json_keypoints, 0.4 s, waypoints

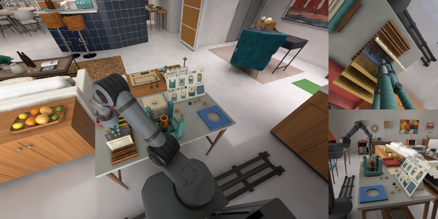R 526 277 147, 0 0 -100, -100 1 0, 12. Base. Camera 13 139 853, 62 -25 -74, -37 -93 0
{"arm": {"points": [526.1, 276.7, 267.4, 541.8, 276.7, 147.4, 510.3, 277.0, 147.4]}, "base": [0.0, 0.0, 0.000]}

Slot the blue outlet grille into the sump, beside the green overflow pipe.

{"arm": {"points": [525.3, 277.1, 408.3, 535.4, 277.3, 288.3, 515.2, 277.4, 288.3]}, "base": [0.0, 0.1, 0.000]}
